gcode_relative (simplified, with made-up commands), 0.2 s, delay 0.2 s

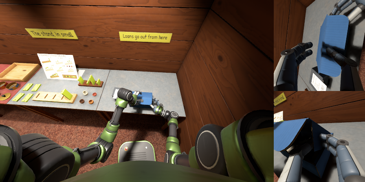R 517 -175 904, 93 37 -10, 36 -93 -9, 0, tips 0 -9 145, 12 8 146, -12 9 146. L 505 -49 1000, 62 -47 -62, -69 4 -72, 36, tips 0 27 146, 12 -26 147, -12 -26 146. Base. Head -3 56. Camera 103 -5 1685, 56 -3 -83, -6 -100 0

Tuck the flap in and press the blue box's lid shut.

T1 G91 G1 X0.0 Y0.0 Z0.0 A0.0 B0.0 C0.0 S0.0
T2 G91 G1 X0.8 Y0.1 Z-5.2 A0.2 B0.0 C-0.1 S35.9
